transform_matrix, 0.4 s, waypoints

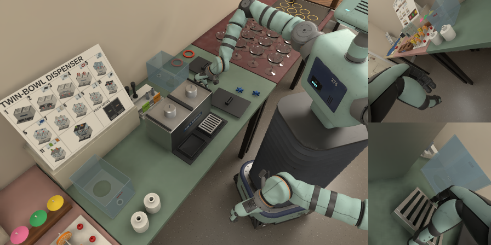R 452 -413 816, 0 0 -100, 84 -55 0, 56, tips 13 -8 104, 12 85 105, 5 37 62. L 541 319 923, 0 1 -100, -100 -9 0, 15, tips 13 -25 105, 18 -53 105, 4 -53 105. Base. Camera 806 558 1807, -17 -60 -78, -97 26 1
right matrix: 0.546 0.838 0.002 0.452 0.838 -0.546 -0.004 -0.413 -0.002 0.004 -1.000 0.816; gripper: 0.056; thumb: 0.013 -0.008 0.104; index: 0.012 0.085 0.105; middle: 0.005 0.037 0.062
left matrix: 0.088 -0.996 0.000 0.541 -0.996 -0.088 0.006 0.319 -0.006 -0.001 -1.000 0.923; gripper: 0.015; thumb: 0.013 -0.025 0.105; index: 0.018 -0.053 0.105; middle: 0.004 -0.053 0.105
base: 0.000 0.000 0.000

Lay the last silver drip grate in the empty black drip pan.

right matrix: 0.546 0.838 0.002 0.452 0.838 -0.546 -0.005 -0.413 -0.003 0.004 -1.000 0.816; gripper: 0.046; thumb: 0.013 -0.002 0.104; index: 0.012 0.083 0.105; middle: 0.005 0.037 0.061
left matrix: 0.088 -0.996 0.000 0.542 -0.996 -0.088 0.005 0.319 -0.005 -0.001 -1.000 0.923
